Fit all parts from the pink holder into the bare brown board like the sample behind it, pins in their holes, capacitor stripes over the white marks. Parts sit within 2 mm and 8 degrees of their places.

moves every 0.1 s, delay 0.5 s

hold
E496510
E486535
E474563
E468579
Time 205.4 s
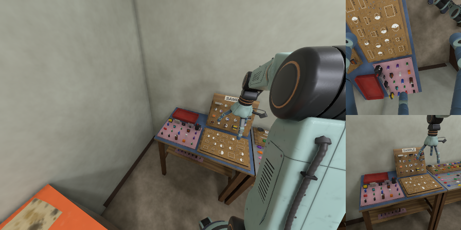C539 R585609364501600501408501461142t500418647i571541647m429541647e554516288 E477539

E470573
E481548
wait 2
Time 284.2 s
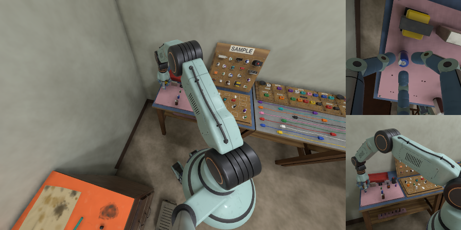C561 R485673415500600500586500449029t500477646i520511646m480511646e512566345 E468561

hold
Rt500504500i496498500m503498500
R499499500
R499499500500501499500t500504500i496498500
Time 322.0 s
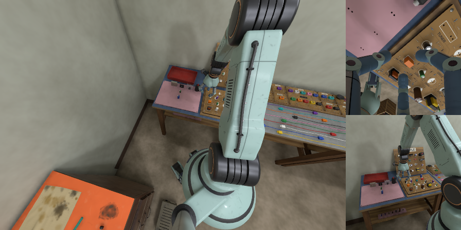C561 R557656390501600500600499500044t500470646i526515647m474515647e546531331 E468561

R447499535501507501500
R448501535501507501500
R452510532500506501500
R460520526500506501500
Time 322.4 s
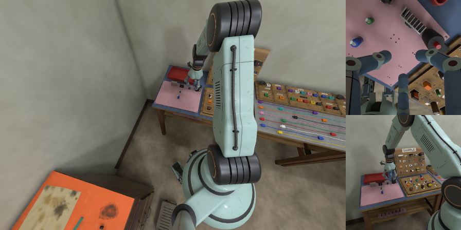C561 R533655406501600500599499489044t500470646i526515647m474515647e536539337 E468561

R475528517501505500500
R489530508501504500500
R497527503
R500521501
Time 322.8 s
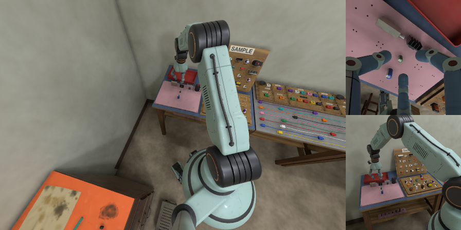C561 R511657421500600500598500479044t500470646i526515647m474515647e526554345 E468561

R501514500
R501509500
R500505500
hold
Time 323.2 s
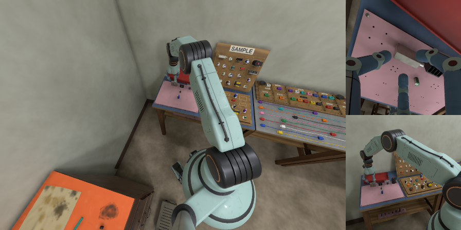C561 R503669425501600500596500472044t500470646i526515647m474515647e522569349 E468561

R500500500
hold
Ri494497500m506497500
Ri495498501m505498501
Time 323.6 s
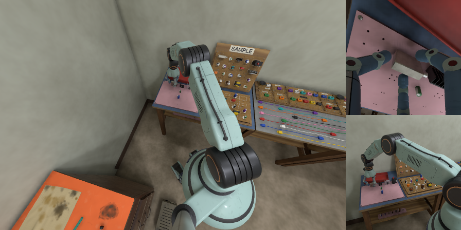C561 R504673425500600500596500473044t500470646i526515647m474515647e522571350 E468561

Ri495498501m505498501
Ri495497501m505497501
Ri495497500m506496500
Ri494496499m506496499
Ri493496499m507496499
Rt500499501m505497499
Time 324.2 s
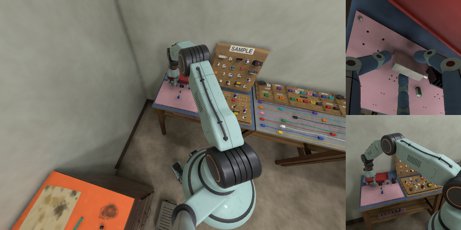C561 R504673425500600501596500473038t500470646i522513647m478513648e522571350 E468561

Ri496498499
Ri495497498m505498498
Ri493496497m507497497
Ri491496496m509497496
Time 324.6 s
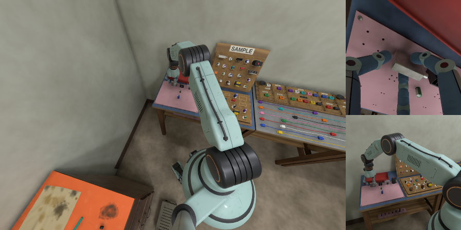C561 R504673425500600501596500473028t500470646i516510648m484509648e522571350 E468561

Ri489496495m510496495
R500499500i489497495m511497495
R500495500i488498495m512498495
R500488500
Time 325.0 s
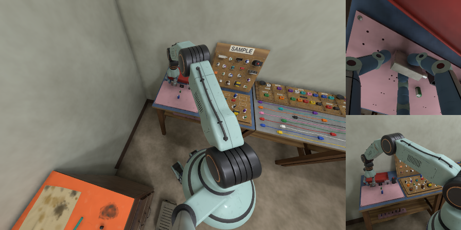C561 R504673425500600501596500473025t500469647i514507647m486507647e522571350 E468561

R503475499
R509465498
R524464494
R539469490
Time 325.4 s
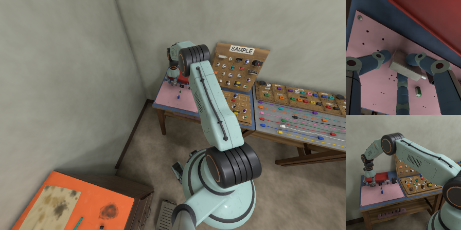C561 R504672425500600501596500473023t500469647i513506647m487506647e522570350 E468561

R549479488
R554489486
R556494486500500500500
R555495486
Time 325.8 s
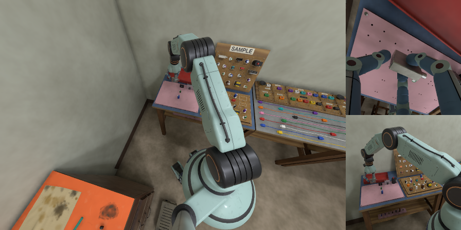C561 R509659424500600501596500473023t500469647i513506647m487506647e525559347 E468561

R555494486
R556494486
R556494486
R554496486
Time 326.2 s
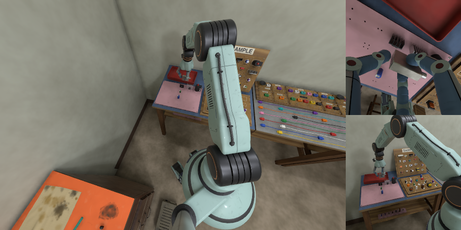C561 R532653418500600501596501473023t500469647i513506647m487506647e536547342 E468561

R552502487
R548511488
R535523491
R520530495
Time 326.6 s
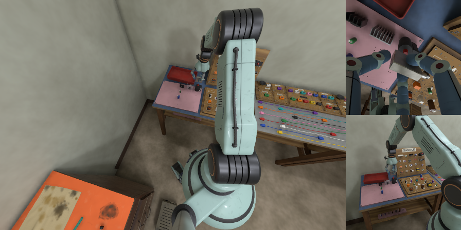C561 R557650412500600501596501473023t500469647i513506647m487506647e547541339 E468561

R509528498
R503522499
R500513500
R500507500
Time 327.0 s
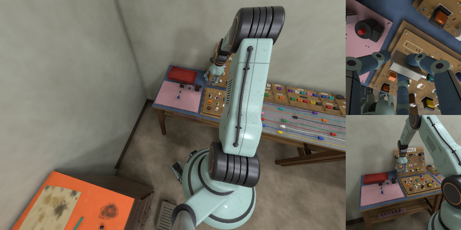C561 R576655407500600501596501473023t500469647i513506647m487506647e557541339 E468561

hold
hold
hold
R500504500
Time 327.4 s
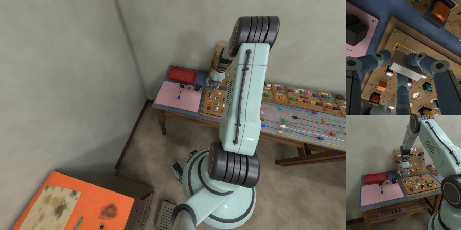C561 R579665406500600501596500473023t500469647i513506647m487506647e559547342 E468561

R500509500501500500500
R500509500
R500507500
R500506500
R500506500
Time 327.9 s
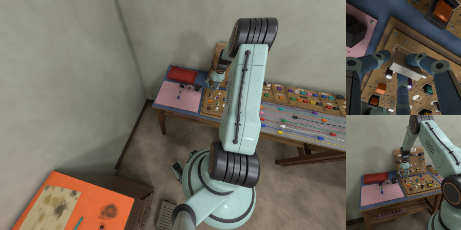C561 R579666406500600501596500473023t500469647i513506647m487506647e559548343 E468561

R500504500
hold
hold
R500500500i499500500m501501500
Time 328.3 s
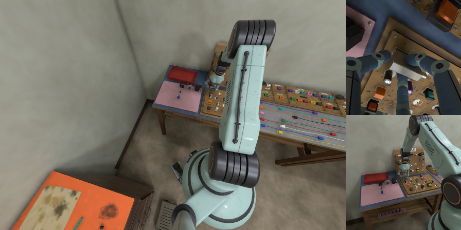C561 R579670406500600502596500473023t500469647i513506647m487506647e559549344 E468561

Ri499500500m500500501
R500499500t500498500i502501500m498501500
R500498500t500495500i503502499m497502499
R500493500t500495500i510507499m490507499
R498486500t500500499i511508499m489508499
R490476502t500505500i508506500m492506500
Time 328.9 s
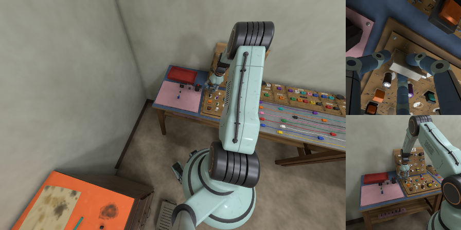C561 R579671406500600502596500473024t500469647i514506647m486506647e559550344 E468561

R479469505t500506500
R462478509
R447492513
R439501514499500500500
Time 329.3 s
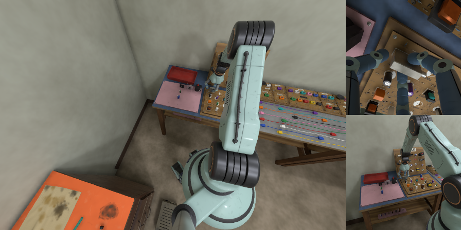C561 R579668406500600502596500473036t500465647i519510646m480510647e559548343 E468561

R439503514
R439504514
R440505515
R443508514
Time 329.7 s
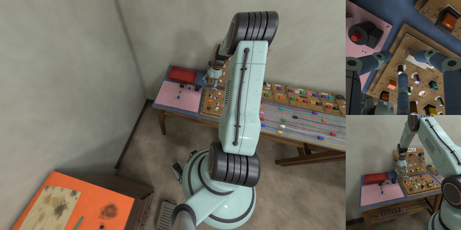C561 R566658409500600502596500473041t500471647i525514646m475514647e550543341 E468561

R449512512500500500500
R464519508
R479524505
R491524503
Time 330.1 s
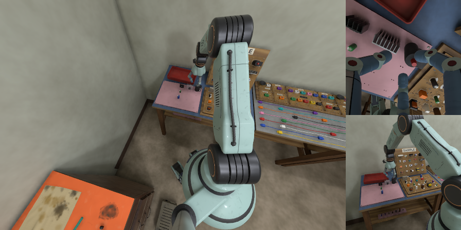C561 R540660416501600501596500473041t500471647i525514646m475514647e537549344 E468561

R497521501
R500514500
R501510500
hold
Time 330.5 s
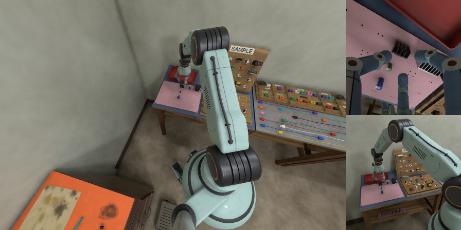C561 R520666420501600501596499472041t500471647i525514646m475514647e529558347 E468561

R500501500
hold
hold
Ri496498501m505498501
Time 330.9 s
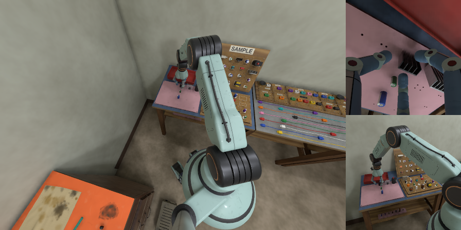C561 R519674421501600501596500473041t500471647i525514646m475514647e529563349 E468561

Rm504498501
Ri496498501m504498501
Ri494497500m506497500
Ri494497499m506497499
Ri494497499m505497499
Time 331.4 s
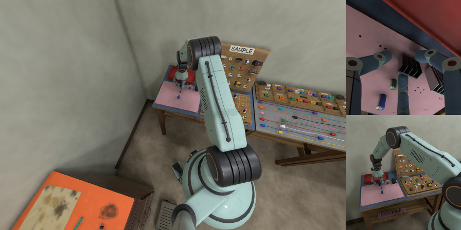C561 R519675421501600501596500473040t500471647i525514647m475514647e529563349 E468561

Rm503498499
Ri495498499m505498499
Ri494497498m507497498
Ri492497497m509497497
